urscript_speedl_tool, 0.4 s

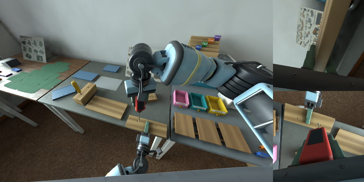R 14 329 259, 0 100 0, -97 0 -24, 42. L 69 551 261, 25 -1 97, 0 100 1, 16. Base. Head -3 45. Camera 1345, 0 70 71, 100 0 0

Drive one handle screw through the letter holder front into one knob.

speedl(in_tool([0.000, 0.000, 0.000, 0.00, 0.00, 0.00]), a=5) # right
rq_move(181) # right
speedl(in_tool([0.000, -0.010, 0.000, 0.00, 0.00, 0.00]), a=5) # left
rq_move(255) # left
set_base([0.000, 0.000, 0.000])
set_head([0.00, 0.00])
